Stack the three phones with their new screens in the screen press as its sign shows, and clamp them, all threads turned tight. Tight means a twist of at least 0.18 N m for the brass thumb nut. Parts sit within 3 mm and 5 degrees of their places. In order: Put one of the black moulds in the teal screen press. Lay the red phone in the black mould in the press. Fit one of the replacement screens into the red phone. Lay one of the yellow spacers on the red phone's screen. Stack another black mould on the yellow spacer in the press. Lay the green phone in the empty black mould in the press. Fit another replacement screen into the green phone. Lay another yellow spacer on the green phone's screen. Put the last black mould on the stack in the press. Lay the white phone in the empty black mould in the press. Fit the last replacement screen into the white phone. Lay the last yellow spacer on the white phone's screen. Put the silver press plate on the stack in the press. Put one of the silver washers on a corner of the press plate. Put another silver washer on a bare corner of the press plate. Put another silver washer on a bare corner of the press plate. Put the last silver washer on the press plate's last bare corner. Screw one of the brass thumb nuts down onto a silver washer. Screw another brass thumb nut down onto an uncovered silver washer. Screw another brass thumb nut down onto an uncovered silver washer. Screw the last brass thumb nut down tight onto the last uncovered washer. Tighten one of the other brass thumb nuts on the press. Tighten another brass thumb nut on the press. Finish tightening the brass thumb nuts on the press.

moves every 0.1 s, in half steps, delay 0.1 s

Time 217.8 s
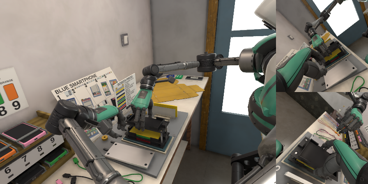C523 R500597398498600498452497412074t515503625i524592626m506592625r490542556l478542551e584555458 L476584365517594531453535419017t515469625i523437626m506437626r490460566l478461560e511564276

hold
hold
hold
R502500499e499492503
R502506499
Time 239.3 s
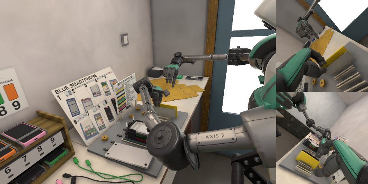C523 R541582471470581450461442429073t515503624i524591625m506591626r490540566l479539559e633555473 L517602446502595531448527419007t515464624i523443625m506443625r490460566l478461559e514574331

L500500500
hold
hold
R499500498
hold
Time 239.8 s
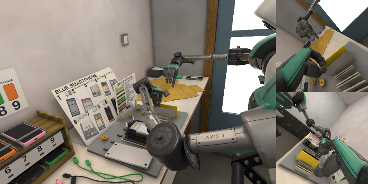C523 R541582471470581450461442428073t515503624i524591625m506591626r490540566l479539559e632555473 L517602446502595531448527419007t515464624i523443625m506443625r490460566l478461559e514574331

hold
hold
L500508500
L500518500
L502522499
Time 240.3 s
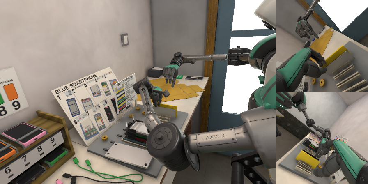C523 R540582471470581450461442428073t515503624i524591625m506591626r490540566l479539559e632555473 L517603446502595531448527419007t515464624i523443625m506443625r490460566l478461559e514574331

L502516499
L500514500
L500512500
L500508500
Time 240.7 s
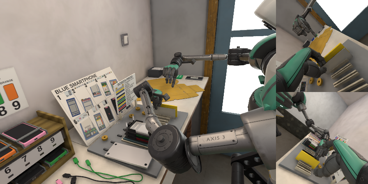C523 R540582471470581450461442428073t515503624i524591625m506591626r490540566l479539559e632555473 L517607446502595531448528419007t515464624i523443625m506443625r490460566l478461559e515576331

hold
L500506500500498500500
Lm500499500
hold
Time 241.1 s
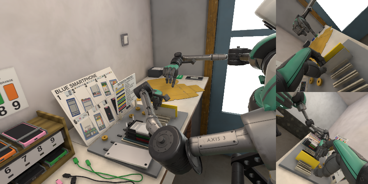C523 R541582471470581450461442428073t515503624i524591625m506591626r490540566l479539559e632555473 L517607446502595532449528419007t515464624i523443625m506443625r490460566l478461559e515576331

Lt500497500i500501500m500502500
Lt500495500i500504500m500504500
Lt500495500
Lt500495500i500504500m500504500
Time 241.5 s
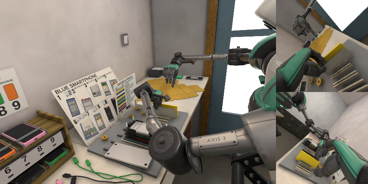C523 R541582471470581450461442428073t515503624i524591625m506591626r490540566l479539559e632555473 L517607446502595532449529419002t515461625i523444625m506444625r490460566l478461559e515576331

Lt500498499i501500500m501500500
Lt501493498i499503499m500502499r500500499
Lt501487495i498506498m499506497r500500497l501500497
Lt502483493i498509496m499508495
L500498500r500500497
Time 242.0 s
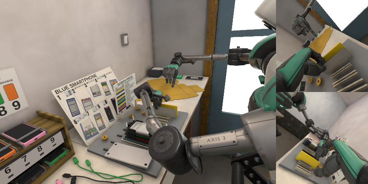C523 R541582471470581450461442428073t515503624i524591625m506591626r490540566l479539559e632555473 L517607446502595532449528419000t515459624i523445626m506445625r490460565l479461559e515576331

L500478500t502484494m500509496r500500497l501500498
L500452500l500500498
L500420500r500500497l500500498e483462503
L499406494502502499500r500500497l500500498e480458498
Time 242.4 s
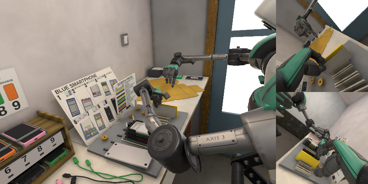C523 R540582471470581450461442428073t515503624i524591625m506591626r490540566l479539559e632555473 L517603446502595531449528419000t515459624i524446625m507446625r490460561l479461555e514575331

L487416475513502494500
R501500497 L475446452522500486500m498508496r500499498l500499498
R494498487498500501500 L463474436529500482500
R486498473 L460490431532500480500
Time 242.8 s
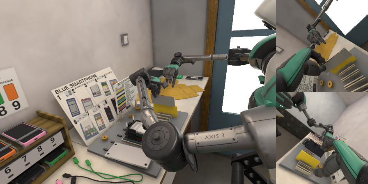C523 R541582471470581450461442429073t515503624i524591625m506591626r490540566l479539559e632555473 L515587441506592539450536421000t515459624i524446625m507446625r491460558l479460553e510572325

R474498450497500502500 L460498431534500479500r499499499l500499499
R465498432493500504500 L463500431534500479500
R459496417491500505500 L463498431535500481500
R455494411491500505500e485528495 L461498432533500482500r500499499l500499499
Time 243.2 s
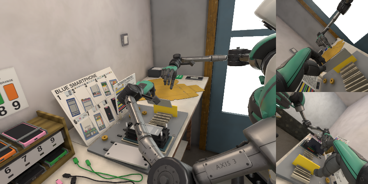C523 R536582461469579448462439430073t515503624i524591625m506591626r490540566l479539559e632556473 L507585428517579559457560433000t515459624i524446625m505446625r490459557l478459552e513583310

R453494407491500505500e480542491 L462500434532500480500
R453496407491500505500e477548489 L463500436532502480500
R454496409491502505500e474542488 L467502443529502482500
R454496409491502505500 L474500453524500485500
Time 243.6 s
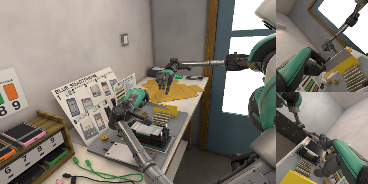C523 R527581445467576444464435433073t515503624i524591625m506591626r490540566l479539559e628563471 L501584416525562574465577447000t515459624i524446625m505446625r490458556l478458551e521593300

R454494409491500505500 L484500470515500491500
R455496411491500505500 L492500484509502495500
R460496423493500504500 L497500495
R469498442495500503500e471512492 L499500498
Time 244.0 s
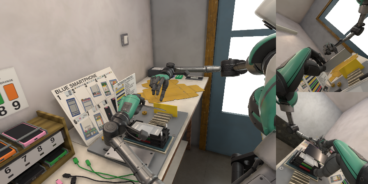C523 R516580424465571439466429438073t515503624i524591625m506591626r490540566l479539559e621570469 L496583408530548583472587460000t515459624i524446625m505446625r490458556l478458551e525596299

R482496462497500502500
R491498477
R496500490
hold
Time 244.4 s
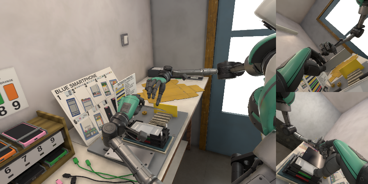C523 R512580415464569437467427439073t515503624i524591625m506591626r490540566l479539559e616572467 L496583408531547583472587460000t515459624i524446625m505446625r490458556l478458551e525596299

hold
R500498500498500501500
hold
hold
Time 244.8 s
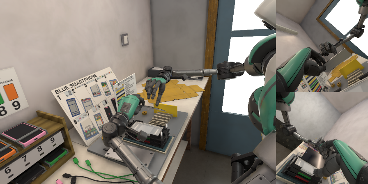C523 R511580414464568437467427440073t515503624i524591625m506591626r490540566l479539559e616572467 L496583408531547583472587460000t515459624i524446625m505446625r490458556l478458551e525596299

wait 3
R499502494506502499500
R496504490511504495500
R496504486515504493500
R495504484515504493500
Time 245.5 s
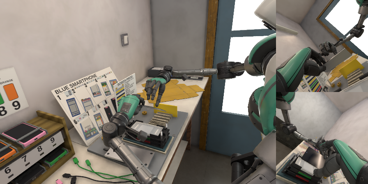C523 R511580414464571440466430438073t515503624i524591625m506591626r490540566l479539559e616571467 L496583408531548583472587460000t515459624i524446625m505446625r490458556l478458551e525596299

R493508481516504495500
R491512482512504497500
R492516484508504498500
R492516486
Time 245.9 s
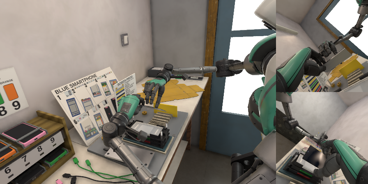C523 R510582410465578448461438432073t515503624i524591625m506591626r490540566l479539559e614568468 L496583408531547583472587460000t515459624i524446625m505446625r490458556l478458551e525596299

R495510491500500500500
hold
hold
hold
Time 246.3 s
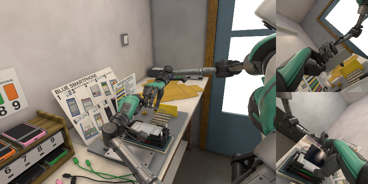C523 R508585409465579449460439432073t515503624i524591625m506591626r490540566l479539559e613569468 L496583408531547583472587460000t515459624i524446625m505446625r490458556l478458551e525596299

hold
Rt500504500i500497500m500497500
Rt500507500i500495500m500495500
Ri500495500
Rt500506500i500495500m500495500
Rt500505500i500495500m500495500
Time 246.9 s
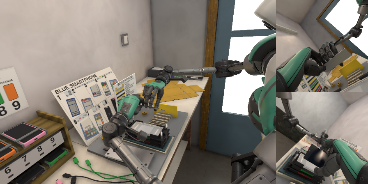C523 R508585409465579449460438432064t515508624i524587625m506587626r490540566l479539559e613569468 L496583408531547583472587460000t515459624i524446625m505446625r490458556l478458551e525596299

Rt500505500i500495500m500495500
Rt500499500i499500500m500499500
Rt501509500i499496500m500497499r500501499
Rt501518499i499492500m500493499r500500497l500501498
